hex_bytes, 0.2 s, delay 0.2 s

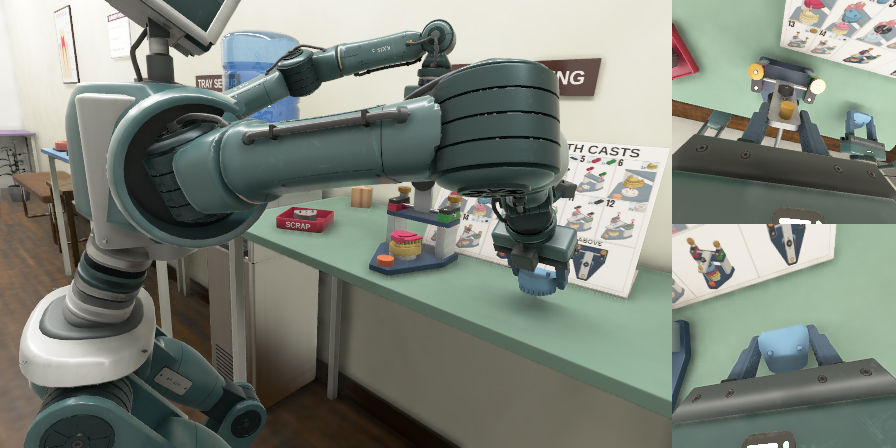R 357 260 642, 45 77 46, 71 0 -70, 62. L 194 72 861, -1 100 -1, 76 0 -65, 40. Base. Camera 313, 1 28 96, 100 -4 0

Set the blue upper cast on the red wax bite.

8195E67328258047D678D800800800800800800A5F800800800
